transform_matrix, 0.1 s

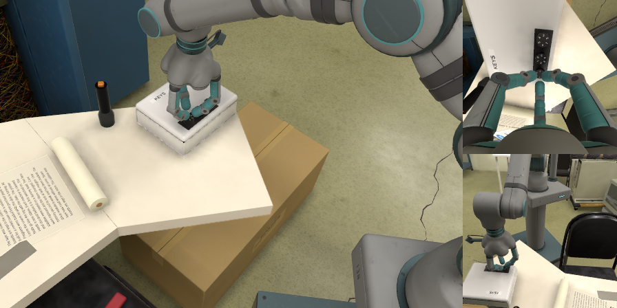R 495 -414 108, 0 0 -100, -52 86 0, 11, tips 0 -17 176, 12 7 176, -13 7 176. Camera 411 289 843, -2 -63 -78, -99 -9 10
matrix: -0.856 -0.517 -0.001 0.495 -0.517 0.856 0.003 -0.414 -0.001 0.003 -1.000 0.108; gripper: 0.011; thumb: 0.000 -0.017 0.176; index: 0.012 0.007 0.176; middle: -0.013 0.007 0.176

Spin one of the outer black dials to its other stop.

matrix: -0.856 -0.517 -0.001 0.495 -0.517 0.856 0.003 -0.414 0.000 0.003 -1.000 0.100; gripper: 0.012; thumb: 0.000 -0.020 0.178; index: 0.018 0.010 0.179; middle: -0.018 0.010 0.179
